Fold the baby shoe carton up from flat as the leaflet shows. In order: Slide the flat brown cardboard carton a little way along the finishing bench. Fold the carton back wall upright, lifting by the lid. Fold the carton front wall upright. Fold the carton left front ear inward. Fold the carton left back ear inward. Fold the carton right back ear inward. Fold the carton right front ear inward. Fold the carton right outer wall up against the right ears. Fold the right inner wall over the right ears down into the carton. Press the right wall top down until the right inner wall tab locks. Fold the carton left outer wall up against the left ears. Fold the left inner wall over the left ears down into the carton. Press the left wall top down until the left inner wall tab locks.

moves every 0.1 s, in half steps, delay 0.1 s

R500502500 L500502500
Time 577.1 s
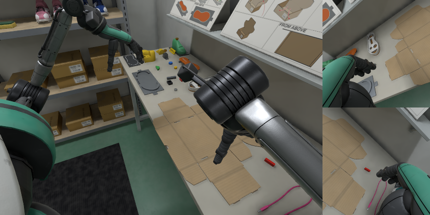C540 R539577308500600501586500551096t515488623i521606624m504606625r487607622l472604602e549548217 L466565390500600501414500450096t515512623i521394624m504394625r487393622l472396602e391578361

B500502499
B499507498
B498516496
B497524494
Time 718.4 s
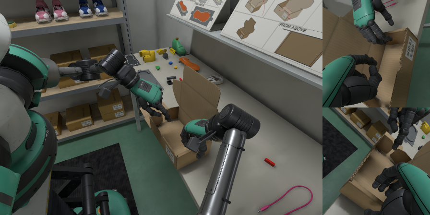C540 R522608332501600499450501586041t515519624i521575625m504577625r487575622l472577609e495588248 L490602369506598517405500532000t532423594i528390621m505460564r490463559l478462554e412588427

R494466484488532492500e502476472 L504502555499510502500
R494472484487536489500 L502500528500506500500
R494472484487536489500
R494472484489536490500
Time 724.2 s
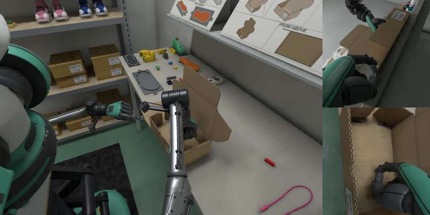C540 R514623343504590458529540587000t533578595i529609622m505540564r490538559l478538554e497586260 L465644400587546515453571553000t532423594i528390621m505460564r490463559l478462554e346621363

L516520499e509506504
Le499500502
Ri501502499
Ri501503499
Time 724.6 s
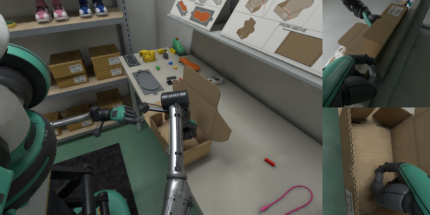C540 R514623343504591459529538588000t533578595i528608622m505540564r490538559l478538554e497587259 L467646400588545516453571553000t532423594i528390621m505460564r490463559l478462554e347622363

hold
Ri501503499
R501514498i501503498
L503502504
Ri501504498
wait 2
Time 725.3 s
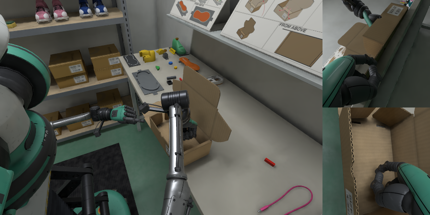C540 R514623343504591459529538588000t533578595i528608621m505540564r490538559l478538554e497587259 L467646400588546516453571553000t532423594i528390621m505460564r490463559l478462554e347622364

L523500507e506504523
Ri501504499 L540496513e515508538
L533488514e512506535
L513482511e500498518
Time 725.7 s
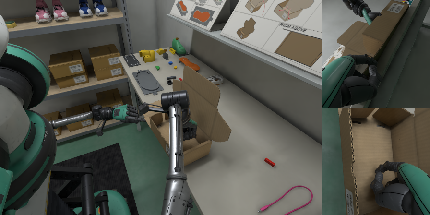C540 R514623343504591459529538588000t533578595i528609621m505540564r490538559l478538554e497587259 L472645402588546516453571553000t532423594i529390622m505460564r490463559l478462554e350623369

Ri501503499 L504474506e492494512
L502470505e489492517
L504462511498506504500e488486543
Ri502503500 L506454516496516507500i499498499e491480569
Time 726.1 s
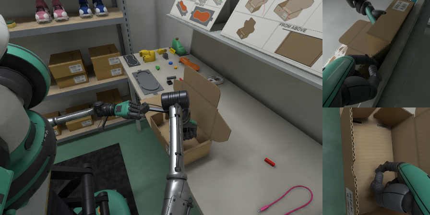C540 R514623343504591459529538588000t533578595i528610621m505540564r490538559l478538554e497587259 L473639403587546516453570554000t532423594i530392622m505460564r490463559l478462554e348621374

Ri502502500 L508446515496520507500i499497499e495476582
L511448510494522508500i499496498e501474585
L514452509494526513500i499496498
L517454511494530517500i499496498
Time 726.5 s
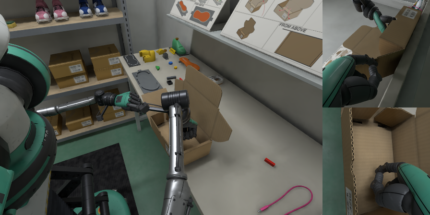C540 R514623343504591459529538588000t533578595i528610622m505540564r490538559l478538554e497587259 L474629406586551502457569558000t532423594i529392622m505460564r490463559l478462554e348616391

R499514497i503504498 L519460507494532522500
L521460503491532522500
L522460500492530521500
Ri503503499 L524460496494530522500e552450581
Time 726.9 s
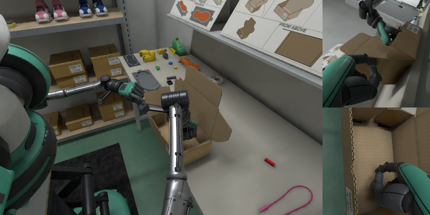C540 R514623343504591459529538588000t533578595i528610621m505540564r490538559l478538554e497587259 L478619406574563480461566564000t532423594i528390621m505460564r490463559l478462554e356608410

L527466491493530523500e559450575
L528472489492528525500i501498500e564454565
L528480489492526525500i501499500
Ri503503498 L529482487492524525500i501498500
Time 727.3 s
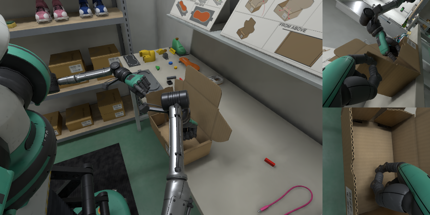C540 R514623343504591459530538588000t533578595i529610622m505540564r490538559l478538554e497587259 L482613403560572465464563568000t532423594i528390621m505460564r490463559l478462554e368599423

L529486485493524528500
L532486484493524528500
L530486484493524528500
L528488483493522523500i500500499
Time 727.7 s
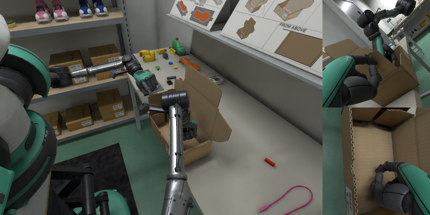C540 R514623343504591459530538588000t533578595i529610621m505540564r490538559l478538554e497587259 L488609399535580451464560571000t532423594i529389621m505460564r490463559l478462554e385597427

L519494489495514515500
Ri503502499 L509500495i500499499
Li500499500
hold
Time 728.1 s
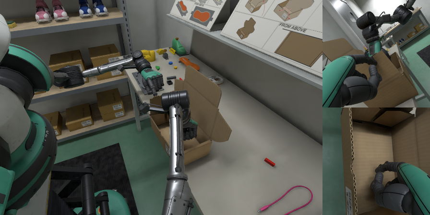C540 R514623343504591459530538588000t533578595i529610621m505540564r490538559l478538554e497587259 L490608398526581447464559572000t532423594i529389621m505460564r490463559l478462554e392598427

hold
Lt500501502i499501500
Lt499514515i497502501m500502511r500502504l500501501
Lt495540529i496503502m500490540r500504524l502506512
Lt489568529i494503503m499459557r498474557l500494540
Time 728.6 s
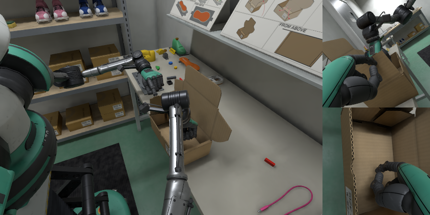C540 R514623343504591459530538588000t533578595i529610621m505540564r490538559l478538554e497587259 L490608398526581447464559572000t532429603i527391622m505462571r491464561l478463555e391598427

Ri502501500 Lt486573515i495506503m499435547r497437557l496459552
Lt487551502i497503502m499444522r498435536l493433536
Lt492528495i498501500r499458508l495440509
Lm500489499r500483498l497472496
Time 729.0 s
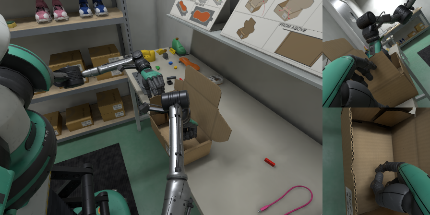C540 R514623343504591459530538588000t533578595i529610621m505540564r490538559l478538554e497587259 L490608398526581447464559572092t517505625i522396625m504400626r488407623l474416609e391598427

Li499498499r500490498l499489495
Ll499495497
Lt500501500l499495497
Lm500498499
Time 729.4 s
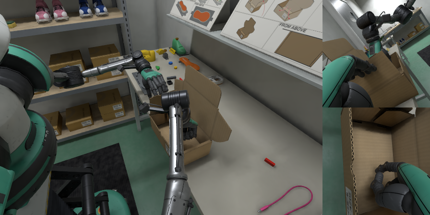C540 R514623343504591459530538588000t533578595i529610621m505540564r490538559l478538554e497587259 L490608398526581447464559572096t515512623i521398625m504395626r488394621l472398604e391598427

Lm500497499r500499500
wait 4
Lm500498500
hold
hold
Ri502501499
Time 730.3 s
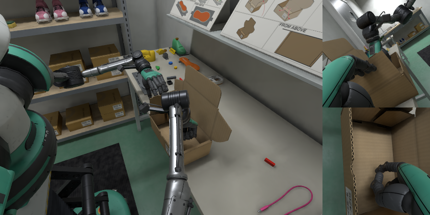C540 R514623343504591459530538588000t533578595i529610621m505540564r490538559l478538554e497587259 L490608398526581447464559572096t515512623i521398625m504393625r488393621l472398604e391598427

hold
Lm499499501
Ri502500500
Lm499500500
Ri502499501
hold
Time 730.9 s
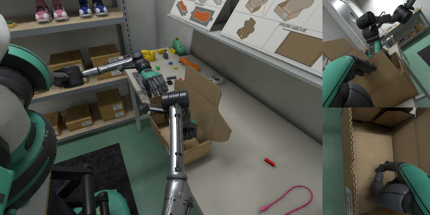C540 R514623343504591459530538588000t533578595i529610621m505540564r490538559l478538554e497587259 L490608398526581447464559572096t515512623i521398625m503393625r488393621l472398603e391598427

Ri502500500
Ri502500500 Lm501500500
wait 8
L523488467502502501500t500497501i500499500m500503500r500503500l500499500
L543478434504506502500t500495502i500501500r500504500l500501501
L544486428505506503500m500504500r500505500e548500492
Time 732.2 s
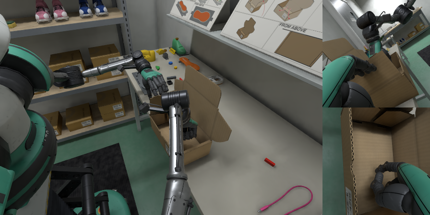C540 R514623343504591459530538588000t533578595i528610621m505540564r490538559l478538554e497587259 L492607394526581447464559573096t515511623i521398625m504396625r488395621l472397603e396598426

L530506448505502503500t500491502m500499500r500506500l500504502
L518518462506498501500t500481503i500506502m500501501
L516522468506500501500t500478502i500509503m500502501
L514522471509500504500t501473500i500514503m500506501r500502500
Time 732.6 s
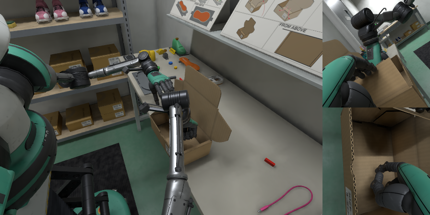C540 R514623343504591459530538588000t533578595i529610621m505540564r490538559l478538554e497587259 L498607384524583450465555576081t515497626i521402626m504400626r488401621l473403606e401599424

L514524476513500506500t501480499m500505500l500499500
L510524480516500508500t501485497i500509500m500505499r500502500l499500500
L507526486518500509500t501486496i500508499m500510499r500504500l500501501
Ri503501500 L507530486520500510500t500494497i500504499m500508499l500502501
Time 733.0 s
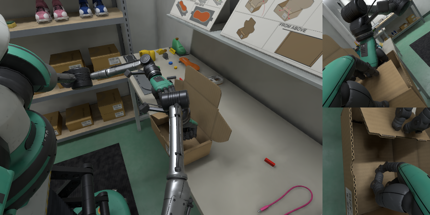C540 R514623343504591459530538587000t533578595i528609622m505540564r490538559l478538554e497587259 L500611380520589458462546580053t516478626i521413628m504407626r488403621l472403606e404598424

Ri504502499 L508532484522500511500t499508500i500501498r500507500l500505502
Ri504504499 L508530488525500512500t499519501i500497498r500507500l500506502
Ri503504498 L505526494528500511500t499516500i500501498m500503500r500509500l500508502
Ri503504498 L503520499530500512500l500505501
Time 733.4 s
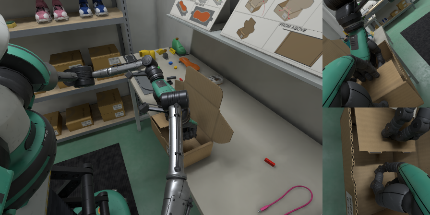C540 R514623343504591459530538588000t533578595i529608622m505540564r490538559l478538554e497587259 L501616378512595473459530586057t515486625i521415626m504414625r488411621l472410609e408595424

Ri502504498 L500516500529500514500t500499499i500501499r500502500l500503500
Ri502504498 L502514501527500513500t500499500i500501500m499500500r500504500l500503500
Ri502505498 L502514501527500513500t500492500i500504500m500502500r499505500l500505500
L502512501526500510500
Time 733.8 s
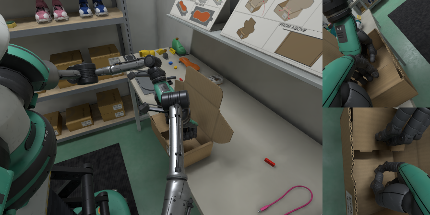C540 R514623342504591459530538588000t533578595i530608621m505540564r490538559l478538554e497587259 L500618379504600492457509590059t515489624i521416625m504415625r488417621l472415609e413592424

Ri501504499 L502510501523500511500r500503500
L502510501522500511500t500495500i500505500m500504500r500504500l500503500
Ri501505499 L501512503522500511500t500496500i500505500m500504500r500504500l500504500
L501514503518500509500t500496500i500505500m500504500r500504500l500504500
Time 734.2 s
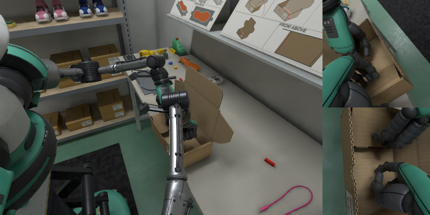C540 R514623342504591459529538588000t533578595i529608622m505540564r490538559l478538554e497587259 L500619379496600508457491590048t515482624i521420625m504418625r487422621l472420609e419590423

Ri501506498 L499514506514500507500t500496500i500505500m500504500r500504500l500504500
L498516508514502507500t500496499i500505500m500504500r500504500l500503500
Ri501506497 L497516510514502507500t500496499i500505500m500504500r500504500l500503500
L498512508509500504500t500496500i500505500m500504500r500503500l500503500
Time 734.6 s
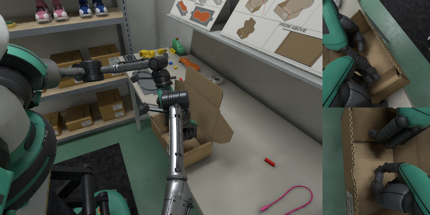C540 R514623342504591459529538588000t533578595i529608623m505540564r490538559l478538554e497587259 L500621380491598519459479589039t515477624i521424625m504423625r487427621l472425609e421588422

Lt500497500i500504500m500503500r500501500l500503500
Ri501507497 L500506504t500497500i500504500m500503500l500503500
Lt500505500i500501500r500498500l500498500
Lt500505501
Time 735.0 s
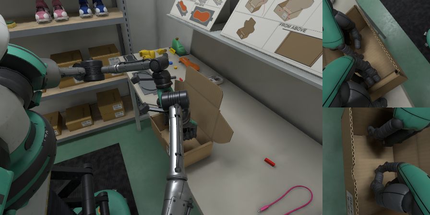C540 R514623342504591459529538588000t533578595i529609622m505540564r490538559l478538554e497587259 L499622381490597521459476588032t515473624i521427625m504426625r487428621l472428609e421588422

Lt500498501m500499500r500499500l500505500
Lt500497500l500505500
Ri502507497 Lt500495500i501500500l501505500
Lt500495500l501506500
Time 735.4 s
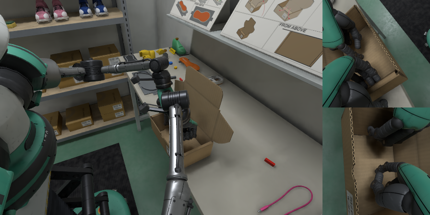C540 R514623342504591459529538588000t533578595i529609622m505540564r490538559l478538554e497587259 L499622381490597521459476588034t515474624i521426625m504425625r487427621l472431609e421588422

Lt500497500
Ri502508497 Lt500496500l500505500
Lt500497500l500505500
Lt500497500l500501500
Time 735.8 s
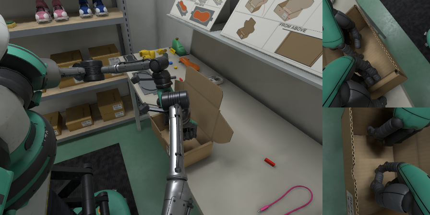C540 R514623342504591459529538588000t533578595i529609622m505540564r490538559l478538554e497587259 L499622381490597521459476588030t515470624i521425625m504425625r487427621l473436610e421588422

Ri501508496 Lt499497500
Lt499497500
Ri501505497 Lt500497500l500499500
Lt500496500
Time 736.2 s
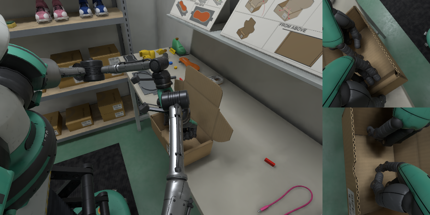C540 R514623343504591459529538588000t533578595i529612620m505540564r490538559l478538554e497587259 L499622381490597521459476588026t515467625i521426625m504425625r487427621l472437610e421588422

Ri501504498 Lt501495498i499504500m500502500l500492500
Lt502483493i499510498m500505499r500502500
Lt503473487i499517496m500508498r500503500
Lt503472487i500516496m500508498r500504499
